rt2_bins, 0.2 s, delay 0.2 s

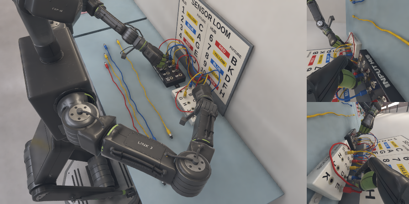R 553 -128 83, 62 13 -78, 1 99 17, 2, tips 15 34 125, 17 57 127, 7 45 63, -10 44 56, -22 42 50. L 494 161 71, 74 3 -67, -1 100 3, 2, tips 19 -35 124, 16 -58 126, 7 -45 63, -10 -43 56, -22 -42 51. Base. Camera 76 -614 896, 26 55 -79, 91 -42 0

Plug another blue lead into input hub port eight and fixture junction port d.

0 128 128 128 128 128 128 255 128 127 128 128 129 129 128 128 128 128 128 128 129 128 129 128 128 128 128 128 128 255 128 128 128 128 128 128 128 128 128 128 128 128 128 128 128 128 128 128
